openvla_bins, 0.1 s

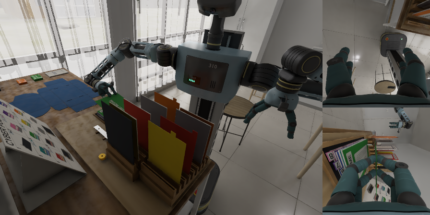R -277 -68 943, 73 46 -50, 10 -80 -59, 0, tips 19 -5 130, 19 6 130, -19 6 130, -19 -5 130. L 365 57 570, -5 84 55, -85 -32 42, 112, tips 19 66 131, 19 -66 131, -19 -66 131, -19 66 131. Base. Camera 576, 5 -84 -55

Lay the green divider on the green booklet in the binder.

128 133 131 128 128 128 0 128 128 128 128 128 128 128 128 128 128 128 128 128 128 128 128 128 128 255 128 128 128 128 128 128 128 128 128 128 128 128 128 128 128
